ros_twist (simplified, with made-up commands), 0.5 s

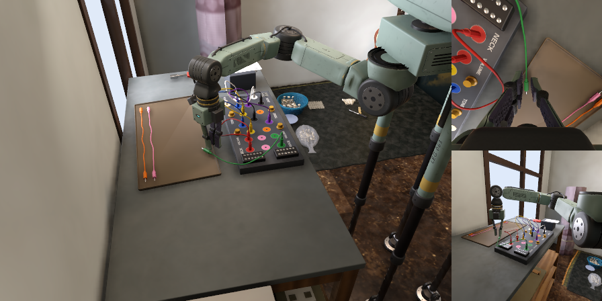R 715 -86 61, 0 0 -100, 82 57 0, 15. Base. Camera 782 781 728, -10 -77 -63, -98 17 -5

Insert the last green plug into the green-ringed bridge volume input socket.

twist: {linear: {x: 0.015, y: -0.023, z: -0.030}, angular: {x: 0.00, y: 0.00, z: 0.01}}
gripper: {position: 0.015}
cmd_vel: {linear: {x: 0.000, y: 0.000}, angular: {z: 0.000}}
